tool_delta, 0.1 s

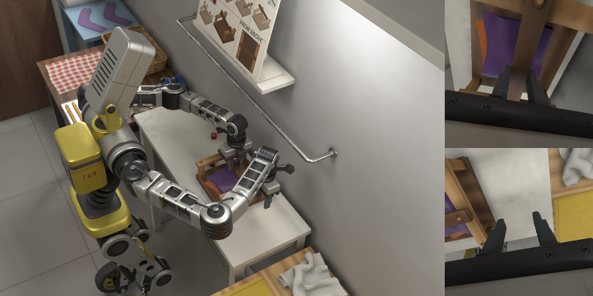R 156 1323 1094, 0 100 0, 47 0 -88, 46. L 68 1366 1289, 0 100 0, 87 0 48, 27. Base. Camera 1485, 1 70 71, 100 -1 0

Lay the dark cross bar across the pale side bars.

L500500506500500500490 B500500500
